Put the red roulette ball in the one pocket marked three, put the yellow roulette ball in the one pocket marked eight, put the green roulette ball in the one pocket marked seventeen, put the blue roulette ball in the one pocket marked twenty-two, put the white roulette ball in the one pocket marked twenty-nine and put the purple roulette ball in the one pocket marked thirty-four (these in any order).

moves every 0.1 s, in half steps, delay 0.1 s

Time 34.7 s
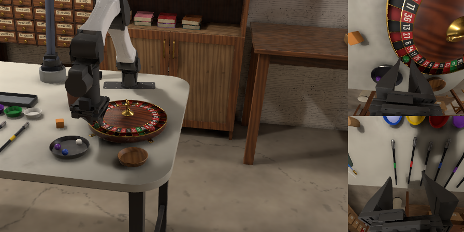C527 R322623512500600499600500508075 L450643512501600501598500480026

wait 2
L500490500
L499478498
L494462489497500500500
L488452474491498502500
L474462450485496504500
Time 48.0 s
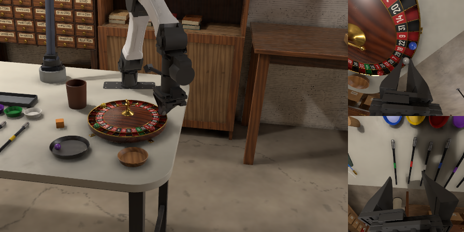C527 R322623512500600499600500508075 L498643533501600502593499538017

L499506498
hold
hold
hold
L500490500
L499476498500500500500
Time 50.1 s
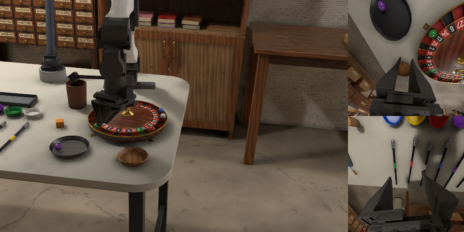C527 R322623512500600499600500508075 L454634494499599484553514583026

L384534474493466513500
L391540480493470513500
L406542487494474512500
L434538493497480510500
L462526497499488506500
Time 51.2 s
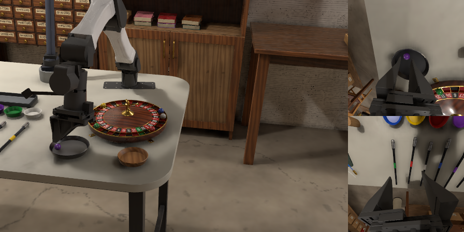C527 R322623512500600499600500508075 L426645488493597477526524594026

L498530494
L498522494
hold
hold
hold
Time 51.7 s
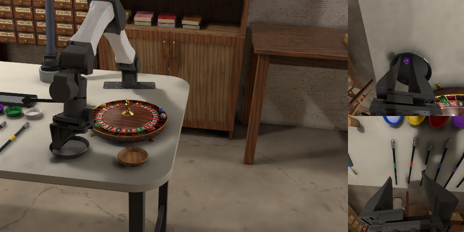C527 R322623512500600499600500508075 L426649487493597477526524594026

L500502500500500500488
hold
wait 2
L500500500
L502490499
L503476500
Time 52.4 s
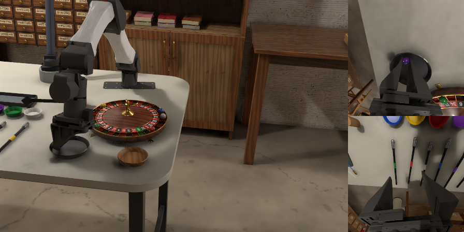C527 R322623512500600499600500508075 L426649487493597477526524594017

L504456505500504500500
L510444513503508498500
L518444527505518494500
L525454539507528489500
L531470547509536488500
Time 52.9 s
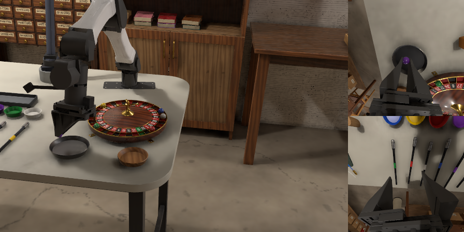C527 R322623512500600499600500508075 L428639491494598480533521592017

L535484549510538490500
L539494551511538491500
L539498551511536491500
L539500551511536491500
L536500550511538491500
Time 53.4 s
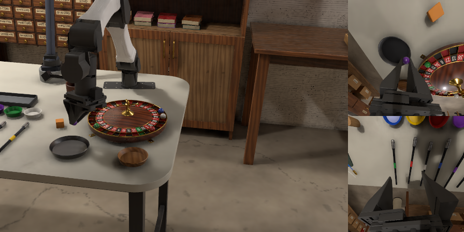C527 R322623512500600499600500508075 L437636502497599489561510579017

L536504550512538493500
L536510550512536496500
L534514547510532497500
L529518541510528497500
L519516528506520498500
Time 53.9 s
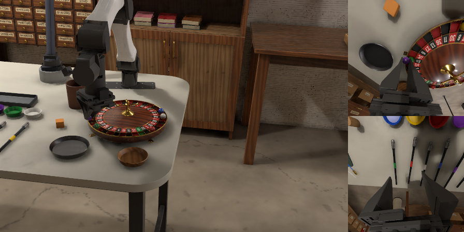C527 R322623512500600499600500508075 L445639514500600499581501559017

L511514517504512499500
L506508508502506499500
hold
hold
hold
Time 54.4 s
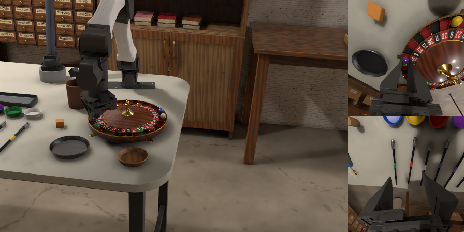C527 R322623512500600499600500508075 L447641517501600502585498552017

L502508499
L500516497
L502516499
L502512499500500500509
hold
hold
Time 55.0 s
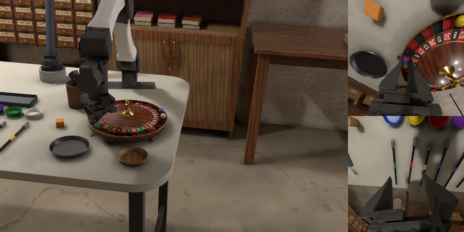C527 R322623512500600499600500508075 L447643517501600502585499552026

hold
hold
hold
L501486502
L501464502
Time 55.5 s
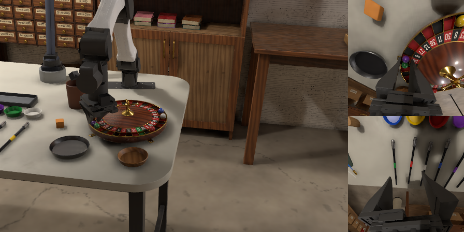C527 R322623512500600499600500508075 L447643517501600501585499552026

L505436509
L506420521500500500529
L507412535
L510420545500500500539
L510438543
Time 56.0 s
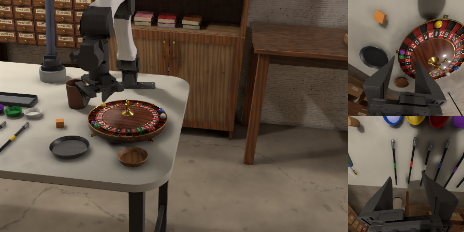C527 R322623512500600499600500508075 L448627521501600502585499552065

L507458532
L505476519
hold
hold
hold
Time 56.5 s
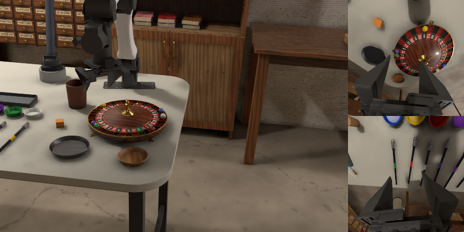C527 R322623512500600499600500508075 L449620526501600502585499553075

hold
hold
hold
hold
hold
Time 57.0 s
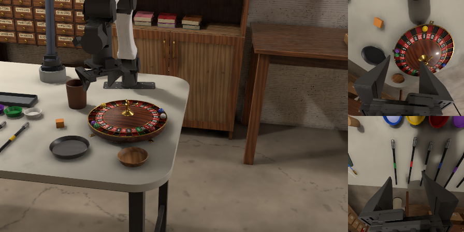C527 R322623512500600499600500508075 L449620526501600502585499553075

hold
hold
hold
hold
hold
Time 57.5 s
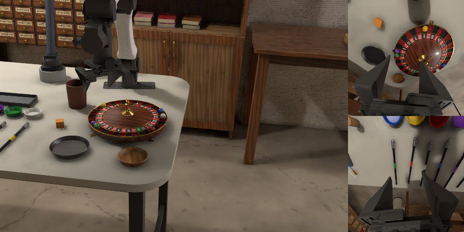C527 R322623512500600499600500508075 L449620526501600502585499553075

done
